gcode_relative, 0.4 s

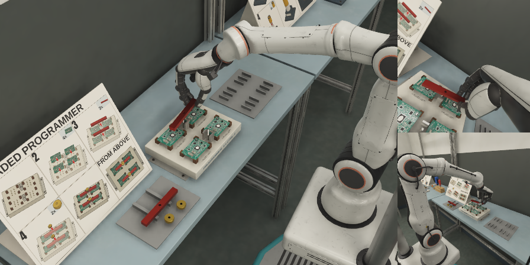R 586 -25 107, 1 4 -100, 100 -9 1, 13, tips 21 48 177, 34 81 179, 9 84 177, -15 61 79, -31 60 72. Base. Camera 20 961 1121, 34 -61 -71, -88 -48 0

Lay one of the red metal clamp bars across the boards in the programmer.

G91 G1 X-0.4 Y0.8 Z-1.2 A0.3 B-0.1 C-0.7 S0.4
